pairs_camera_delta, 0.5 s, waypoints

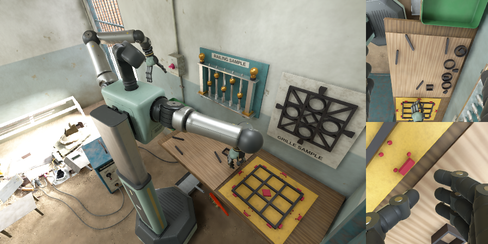R 338 270 1183, 10 77 63, -99 3 12, 17, tips 0 -18 144, 23 17 147, 0 17 146, -23 17 147. L -188 -341 1357, 26 79 55, 73 -54 42, 126, tips 0 76 145, 23 -74 147, 0 -74 147, -23 -74 147. Base. Camera 1058, -10 -77 -63

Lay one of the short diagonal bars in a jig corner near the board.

R: position x=-95 y=-55 z=+106 rotation rx=-2.6 ry=-15.7 rz=-12.4 grip=+1 thumb thumb_x=+0 thumb_y=+1 thumb_z=+0 index index_x=+0 index_y=+0 index_z=+0 middle middle_x=+0 middle_y=-1 middle_z=+0 ring ring_x=+0 ring_y=+0 ring_z=+0 | L: position x=-1 y=+0 z=+1 rotation rx=+0.0 ry=+0.0 rz=+0.0 | base forward=+0 left=+0 turn_left=+0.0
